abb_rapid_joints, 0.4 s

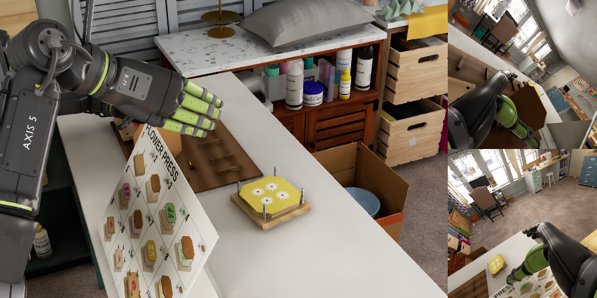R joints 80 71 -29 129 84 -90 108, 411 -239 479, 38 68 -63, 82 -56 -11, 96, tips 15 -12 123, 21 106 124, 4 106 125, -13 107 122, -28 104 102. L joints -22 37 22 88 133 -61 -11, 371 350 107, 19 -98 -7, -98 -19 1, 96, tips 15 32 110, 21 -126 110, 4 -127 111, -13 -126 108, -29 -120 89. Torso joints 449. Base. Camera 357 -999 870, 13 83 -54, 98 -17 -4
T_ROB_R: MoveAbsJ [79.8,71.4,-28.9,128.8,83.5,-89.8,107.6], vmax, fine, tool0;
T_ROB_R: g_MoveTo 96.0;
T_ROB_R: Set_thumb [14.9,-12.0,123.1];
T_ROB_R: Set_index [21.1,105.6,124.2];
T_ROB_R: Set_middle [3.9,106.3,125.3];
T_ROB_R: Set_ring [-12.5,106.7,121.6];
T_ROB_R: Set_little [-28.1,104.4,102.2];
T_ROB_L: MoveAbsJ [-21.8,36.6,22.3,88.0,132.6,-60.8,-10.8], vmax, fine, tool0;
T_ROB_L: g_MoveTo 96.0;
T_ROB_L: Set_thumb [15.3,32.4,110.0];
T_ROB_L: Set_index [20.7,-126.2,110.4];
T_ROB_L: Set_middle [4.0,-126.6,111.4];
T_ROB_L: Set_ring [-13.0,-126.5,107.5];
T_ROB_L: Set_little [-29.2,-120.5,88.8];
Set_torso [449.1];
Set_base [0.0,0.0,0.0];

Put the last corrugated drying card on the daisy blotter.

T_ROB_L: MoveAbsJ [-21.5,36.3,21.7,88.5,131.9,-60.1,-10.6], vmax, fine, tool0;
T_ROB_L: Set_thumb [15.2,32.5,109.9];
T_ROB_L: Set_index [20.6,-126.1,110.4];
T_ROB_L: Set_middle [4.1,-126.0,111.1];
T_ROB_L: Set_little [-29.7,-122.2,87.0];
Set_base [-0.2,-0.1,0.0];
